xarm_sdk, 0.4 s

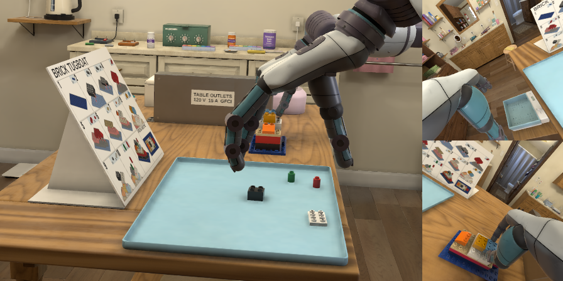R 772 -408 100, 5 1 -100, 99 12 5, 12, tips 22 37 153, 24 82 154, 9 56 78. L 581 542 215, 0 0 -100, -94 -33 0, 119, tips 22 14 152, 30 -130 154, 6 -130 154. Base. Camera 458 1436 438, 24 -94 -23, -97 -26 4
right.set_servo_cartesian([772.1, -408.0, 99.5, 177.3, -0.4, 96.7])
right.set_gripper_position(84)
right.move_thumb(21.7, 36.9, 152.6)
right.move_index(23.6, 82.4, 154.2)
right.move_middle(8.9, 55.8, 78.2)
left.set_servo_cartesian([580.8, 541.9, 215.0, 179.8, -0.1, -70.8])
left.set_gripper_position(850)
left.move_thumb(21.5, 13.6, 151.9)
left.move_index(29.9, -129.6, 153.6)
left.move_middle(5.8, -130.1, 154.5)
base.move(0.0, 0.0, 0.0)

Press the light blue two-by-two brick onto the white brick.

right.set_servo_cartesian([773.0, -408.2, 83.4, 178.8, -0.3, 96.7])
right.set_gripper_position(0)
right.move_thumb(25.4, 59.9, 145.6)
right.move_index(26.9, 59.2, 147.0)
right.move_middle(8.9, 55.4, 78.9)
left.set_servo_cartesian([581.7, 541.7, 214.5, 179.8, -0.1, -70.8])
base.move(0.0, 0.1, 0.0)
